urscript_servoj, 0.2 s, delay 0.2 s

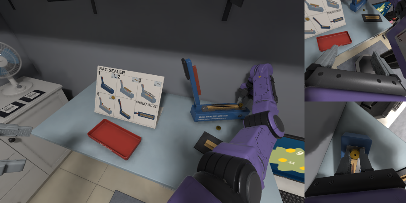R joints -39 74 -104 40 8 127 -2, 140 -849 938, 0 0 -100, -93 37 0, 26. L joints 116 48 82 98 129 83 -81, 449 47 1167, -22 -75 -62, -97 26 3, 94. Torso joints 723. Base. Camera 110 -59 1452, 54 -54 -65, -71 -71 0
servoj([-0.6783, 1.2844, -1.8118, 0.6962, 0.1424, 2.2190, -0.0339]) # right
rq_move(185) # right
servoj([2.0246, 0.8363, 1.4377, 1.7185, 2.2465, 1.4471, -1.4224]) # left
rq_move(0) # left
set_torso([0.723])
set_base([0.000, 0.000, 0.0000])

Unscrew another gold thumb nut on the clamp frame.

servoj([-0.6014, 1.2767, -1.8224, 0.7001, 0.0572, 2.2481, 0.4714]) # right
rq_move(144) # right
